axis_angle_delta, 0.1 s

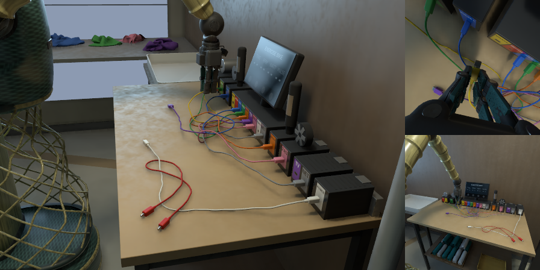R 772 -105 96, -2 0 -100, 32 -95 -1, 15. Base. Camera 564 -1401 523, 13 89 -43, 99 -13 2

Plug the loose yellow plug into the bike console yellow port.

position: 3.7 -0.6 -2.8; rotation: -0.01 -0.07 -1.00 11.8; gripper: 0.0
base: 0.0 0.0 0.0
